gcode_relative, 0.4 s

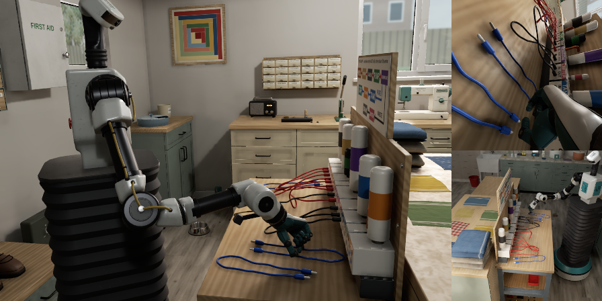R 485 -414 54, 27 -41 -87, 74 67 -9, 5, tips 17 32 106, 18 62 108, 6 43 74, -10 40 66, -21 39 60. Base. Camera -15 -1289 593, 30 93 -22, 95 -32 -4

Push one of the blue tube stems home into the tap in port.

G91 G1 X4.0 Y-3.2 Z-0.3 A-0.6 B-0.7 C-0.6 S5.6
